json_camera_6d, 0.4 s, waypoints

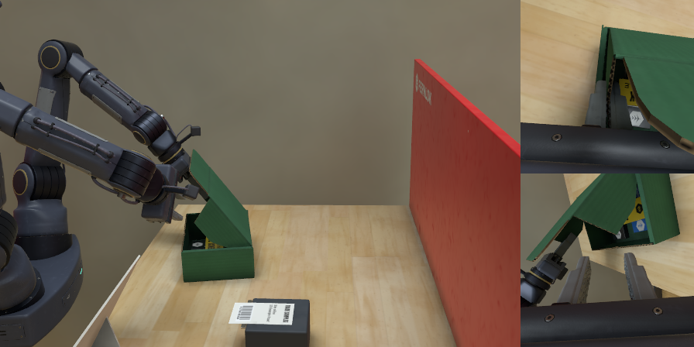R -176 71 1319, 25 31 92, -11 95 -29, 36. L -145 51 1616, 61 75 27, 10 26 -96, 2. Base. Camera 649, -4 -96 -29
{"right": {"position": [-0.176, 0.071, 1.319], "rotation": [0.961, 0.031, -0.273, -0.114, 0.949, -0.294], "gripper": 0.036}, "left": {"position": [-0.145, 0.051, 1.616], "rotation": [0.786, -0.612, -0.090, 0.096, 0.265, -0.960], "gripper": 0.002}, "base": [0.000, 0.000, 0.000]}

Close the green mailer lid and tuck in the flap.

{"right": {"position": [-0.157, 0.050, 1.330], "rotation": [0.859, 0.513, -0.009, -0.513, 0.859, 0.001], "gripper": 0.036}, "left": {"position": [-0.145, 0.051, 1.616], "rotation": [0.782, -0.617, -0.089, 0.098, 0.263, -0.960], "gripper": 0.000}, "base": [0.000, 0.000, 0.000]}
